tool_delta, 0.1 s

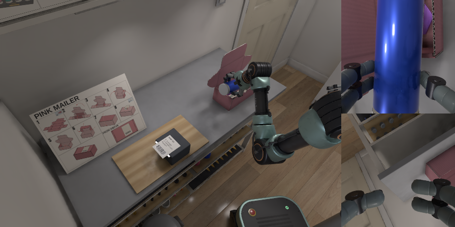R 811 774 818, -61 68 40, -78 -47 -41, 30, tips 0 -24 130, 12 23 130, -12 23 131. L 304 742 816, -22 83 51, 40 55 -73, 51, tips 0 33 145, 12 -35 146, -12 -35 147. Base. Camera 913, 0 76 65, 100 0 0

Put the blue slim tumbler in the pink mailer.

R500500500500500500501t500500500i500500500m500500499 L555487521481509477486t500475492i500521495m500521495 B500500500
